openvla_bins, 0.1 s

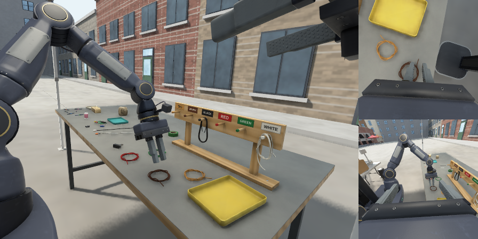R 88 -93 219, -65 3 76, 76 -9 65, 110. L -65 125 615, 26 96 -7, -68 13 -73, 20. Camera 1152, 5 -97 -22

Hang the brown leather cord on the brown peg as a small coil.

128 128 128 128 128 128 255 128 131 128 128 129 128 47
